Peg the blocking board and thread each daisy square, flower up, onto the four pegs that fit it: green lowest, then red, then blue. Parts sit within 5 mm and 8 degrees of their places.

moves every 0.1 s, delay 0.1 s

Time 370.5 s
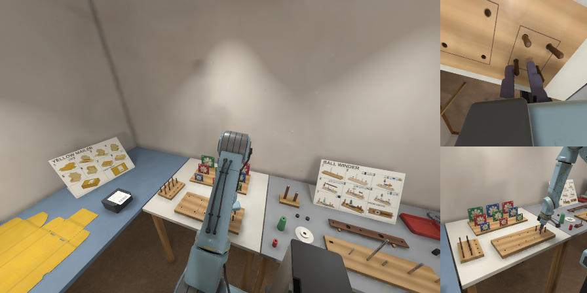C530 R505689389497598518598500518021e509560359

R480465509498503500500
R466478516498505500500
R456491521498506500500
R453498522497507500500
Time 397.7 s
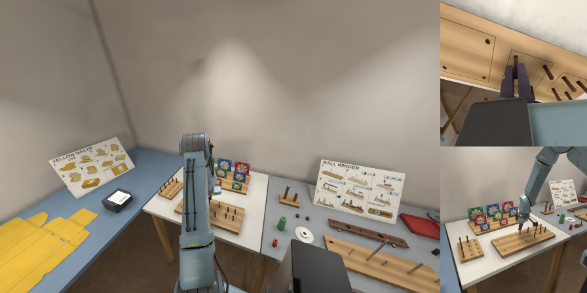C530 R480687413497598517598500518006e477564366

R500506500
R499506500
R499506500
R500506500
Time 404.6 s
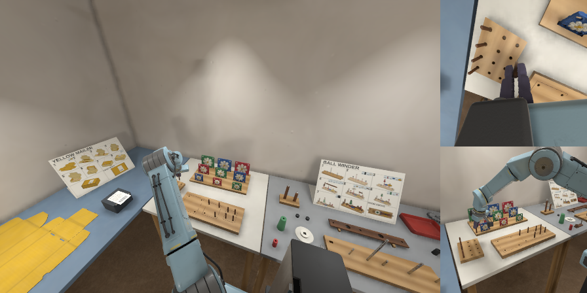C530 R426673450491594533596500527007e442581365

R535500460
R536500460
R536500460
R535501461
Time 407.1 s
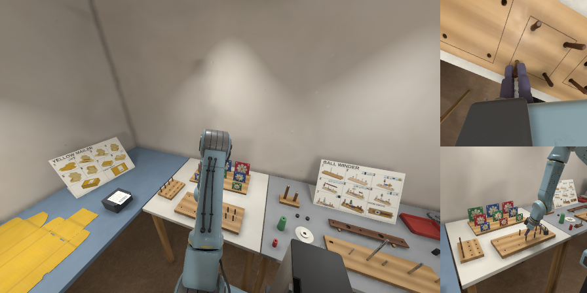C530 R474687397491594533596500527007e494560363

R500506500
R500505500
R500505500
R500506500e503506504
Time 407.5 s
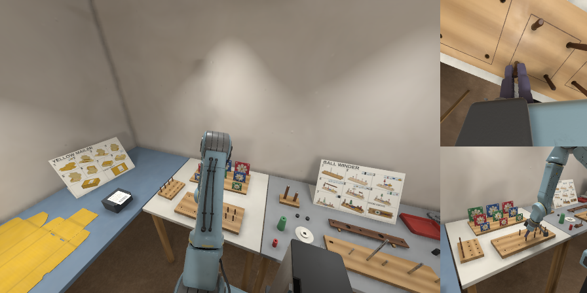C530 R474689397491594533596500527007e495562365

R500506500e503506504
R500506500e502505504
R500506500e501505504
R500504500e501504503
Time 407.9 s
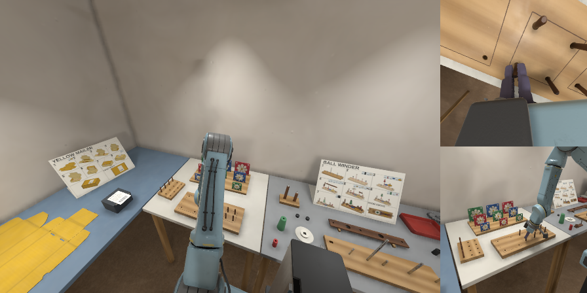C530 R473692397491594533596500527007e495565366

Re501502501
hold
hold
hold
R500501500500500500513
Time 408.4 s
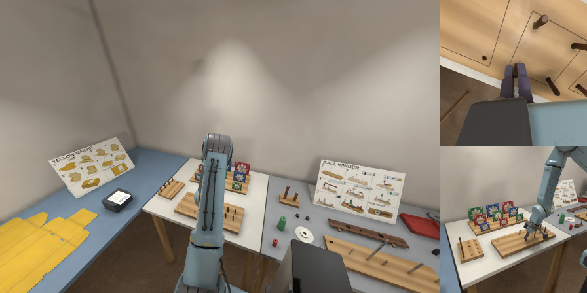C530 R473692397491594533596500527007e496566367

hold
hold
hold
R500494500
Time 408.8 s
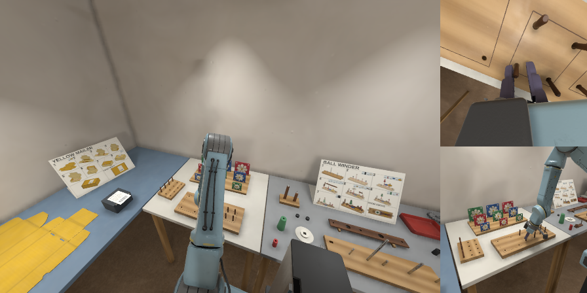C530 R473692397491594533596500527020e496566367

R499484500
R495471501500501499500
R489461504499501499500
R480465509498501500500
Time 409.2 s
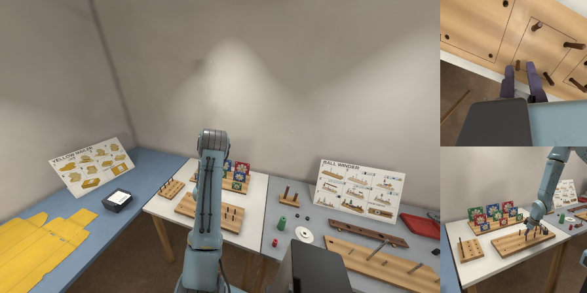C530 R472683397492594533597499526020e492559362

R472479514497502500500
R466492518496503499500
R462497520496504499500
R461499520497504499500
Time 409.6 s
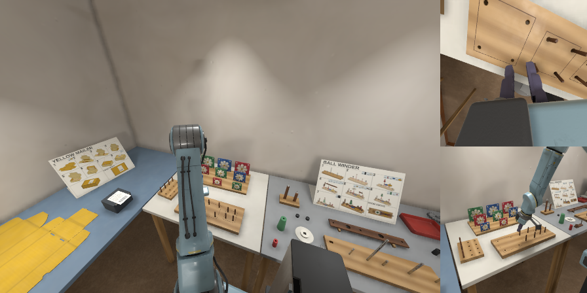C530 R459675404493595529597500522020e473552355

R460499521497504499500
R458500523496504500500
R455500524496504500500
R456500524496504499500
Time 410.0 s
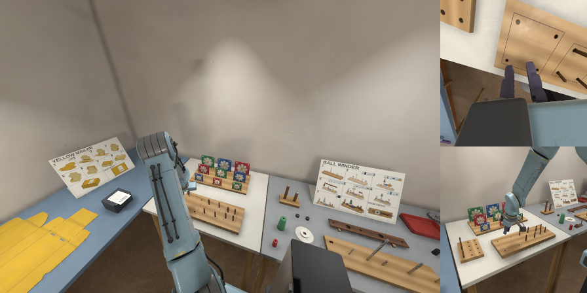C530 R441675414495597524599501516020e449559353

R456500524496504499500
R455500524496504499500
R456500524496504499500
R455500524496504500500
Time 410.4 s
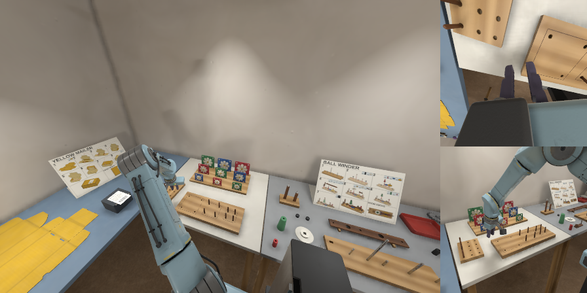C530 R421674424498598518599500510020e432571352

R457501524496504500500
R459500523497504500500
R463502520497503500500
R468507517497503500500
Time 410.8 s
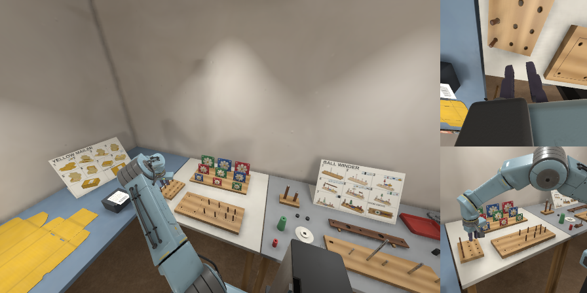C530 R402674434500599512600500504020e424588356

R473511516498503500500
R480515511499502500500
R489520506
R497516502500500501500
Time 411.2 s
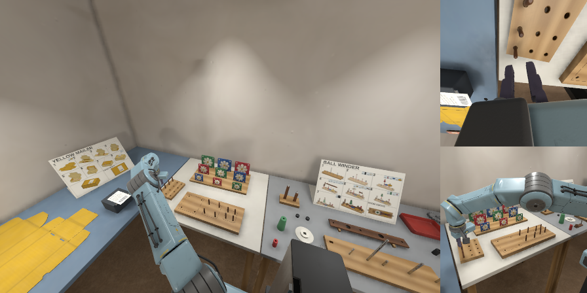C530 R392680439501600509600499501020e423606362

R500507501
R500501500
hold
hold
R500501500
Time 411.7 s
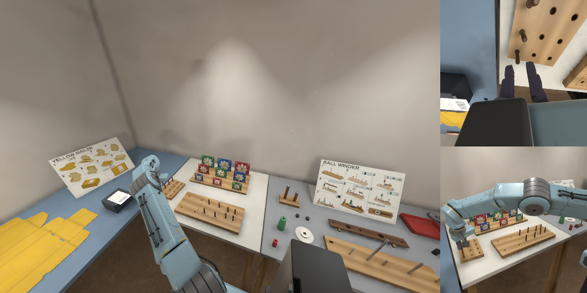C530 R392683440500600509600500501020e423610364

R500506500
R500512500
R501517500
R501518500
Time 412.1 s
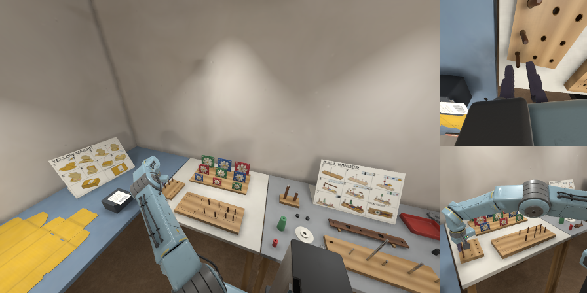C530 R392687440500600509600500501020e423611364

R502515500
R502510500
hold
R501502500
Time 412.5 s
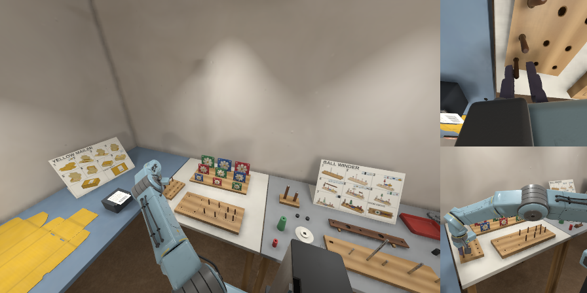C530 R393693439500600509600500501020e423615365

hold
R500500500
hold
R500500500500500500480
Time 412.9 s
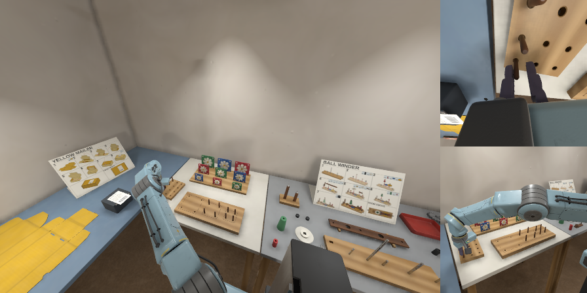C530 R393693440500600509600500501020e423615365

R500500500
hold
hold
hold
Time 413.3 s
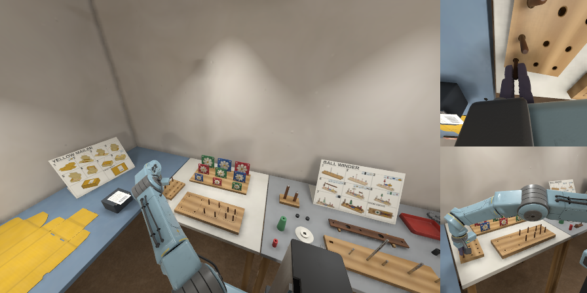C530 R393693440500600509600500501007e423615365

hold
R500499500
R500492500
R500484500
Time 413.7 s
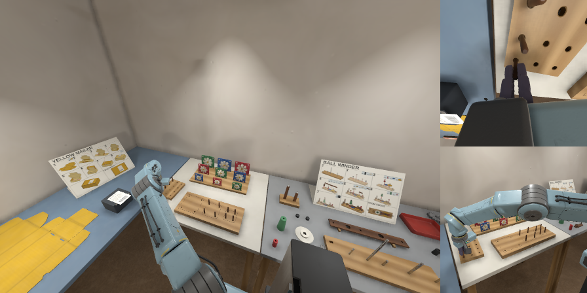C530 R393692439500600509600500501006e423615365

R501473500
R505466499
R517463495
R530468492
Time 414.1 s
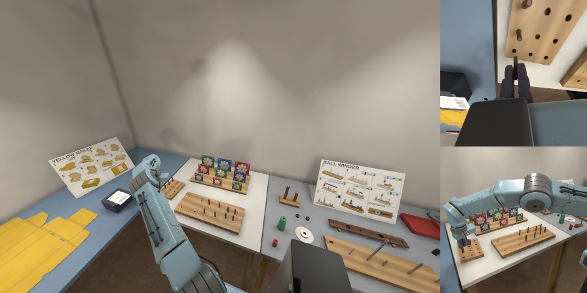C530 R395680439500600509600500501006e424607363

R542480489
R549493488
R550499487
R550500487
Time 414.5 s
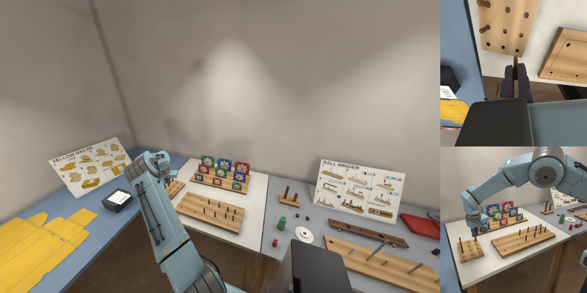C530 R414673434500600509600500501006e428587359

R551500487
R552500487
R552499487
R551499487e523482502
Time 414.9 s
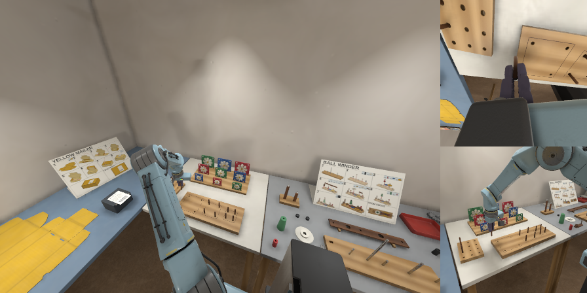C530 R436673429500600509600500501006e437575359

R550500487
R550502487
R546511488
R538522490
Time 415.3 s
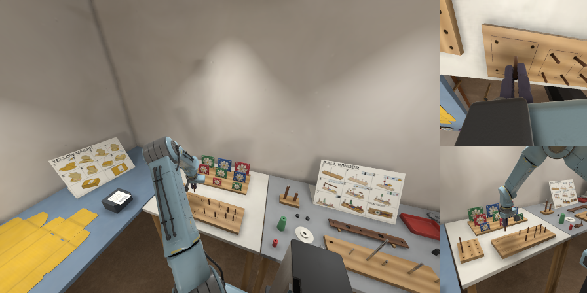C530 R458674423500600509600500501006e449567360

R522526494
R509523498
R502514499
R500505500
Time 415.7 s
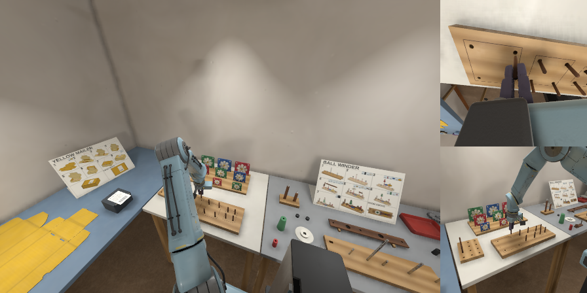C530 R466684421500600509600500501006e456570365

R500501500
hold
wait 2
R500501500
R500503500
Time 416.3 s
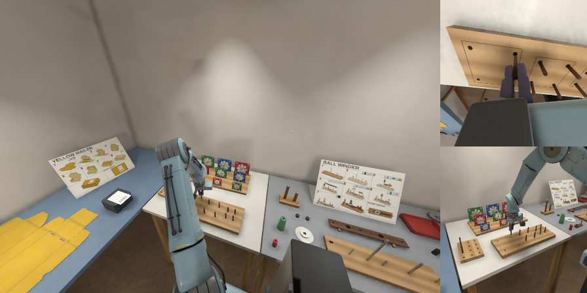C530 R466684421500600509600500501006e456571366

R499505500
R499506500
R499506500
R500505500
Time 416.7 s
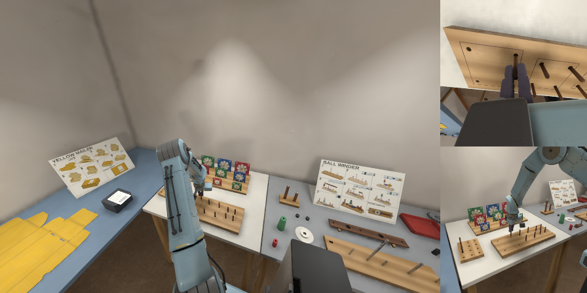C530 R466687421500600509600500501006e456572367

R500505500
R500506500
R500506500
R500506500
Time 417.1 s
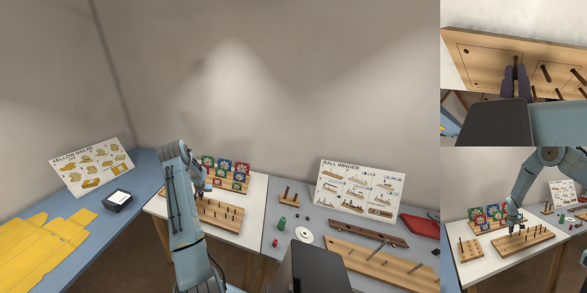C530 R466689421500600509600500501006e456574368

R500506500
R500506500
R500505500
R500505500
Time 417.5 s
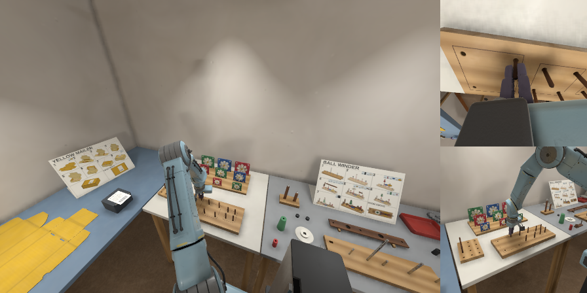C530 R466692421500600509600500500006e456575369

hold
R500500500
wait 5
R500500500500500500514
hold
hold
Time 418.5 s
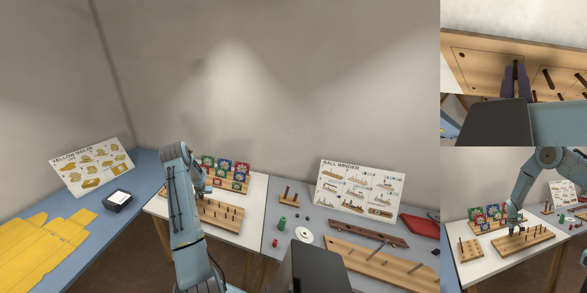C530 R466692421500600509600500501007e457576369

hold
hold
R499493500
R497481500
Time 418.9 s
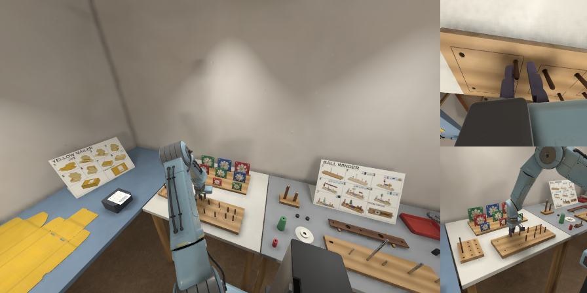C530 R466692421500600509600500501021e457576369

R492468502500499500500
R486460506500497500500
R474466511501495500500
R461482515503493501500
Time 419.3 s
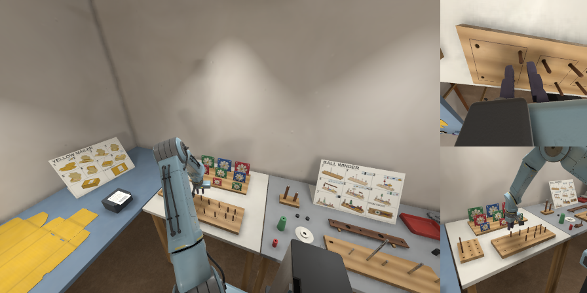C530 R463680422500600509600500503021e454569363

R452494519503492501500
R450499520503491501500
R449500520504491501500
R450500519504491501500
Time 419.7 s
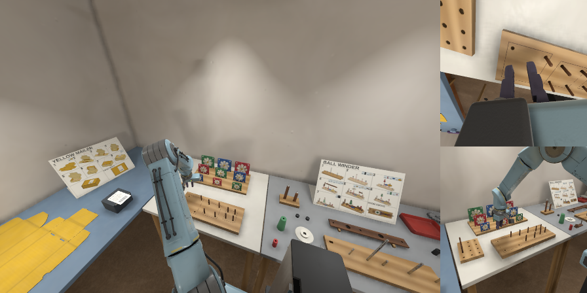C530 R443675430497599513599501515021e446571361

R450500519504491501500
R449500520503491501500
R450500520503491501500
R451500520504491501500
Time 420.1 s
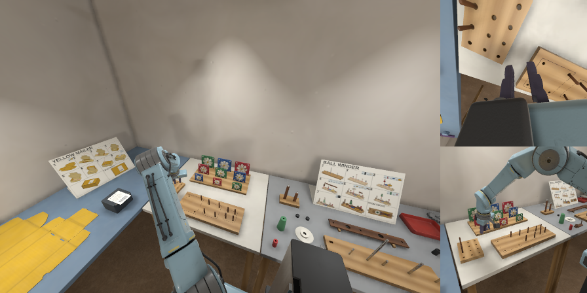C530 R421675438494598518596501528021e437580362

R452504519504491501500
R454510518504492501500
R466517513503494501500
R484522506
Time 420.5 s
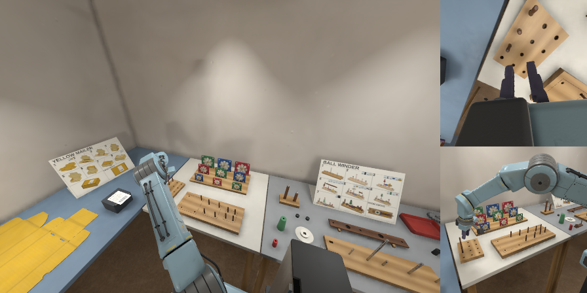C530 R400676446490597522591500541021e430595365

R496518502
R500509501
hold
hold
